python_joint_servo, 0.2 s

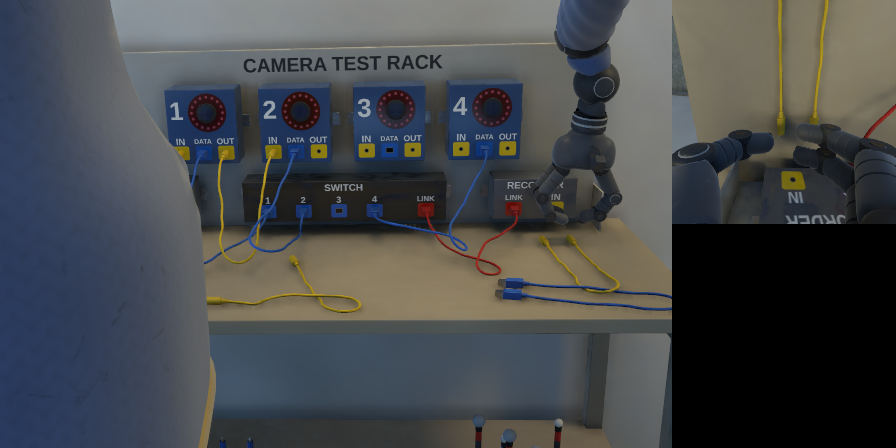R joints 91 53 -122 46 -59 24 5, 871 -802 846, 13 6 -99, 8 99 7, 23, tips 0 -23 158, 15 22 160, -15 22 160. Torso joints 753. Camera -501 -284 1294, 95 -5 -30, -6 -100 -3
arm.servo_j([1.587, 0.924, -2.127, 0.804, -1.025, 0.425, 0.095])
arm.gripper.move(0.023)
arm.move_thumb(0.000, -0.023, 0.158)
arm.move_index(0.015, 0.022, 0.160)
arm.move_middle(-0.015, 0.022, 0.160)
torso.move(0.753)

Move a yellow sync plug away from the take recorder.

arm.servo_j([1.580, 0.926, -2.125, 0.807, -1.019, 0.425, 0.090])
arm.move_middle(-0.015, 0.023, 0.160)
